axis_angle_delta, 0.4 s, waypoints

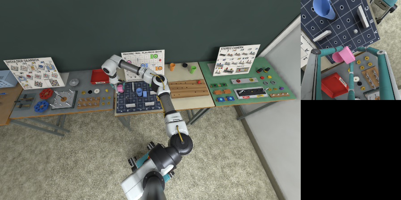R 684 -147 150, -1 0 -100, 0 100 0, 55, tips 0 -36 200, 25 14 199, -31 20 200. Base. Head -36 62. Camera 67 -44 1030, 37 -27 -89, -59 -81 0

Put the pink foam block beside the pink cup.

position: 0.5 0.4 -8.6; rotation: 0.16 -0.81 -0.56 0.7; gripper: 4.0; thumb: 0.0 0.4 -0.1; index: 0.2 0.1 0.0; middle: 0.3 -0.6 -0.1
base: 0.0 0.0 0.0
head: 0.1 0.0
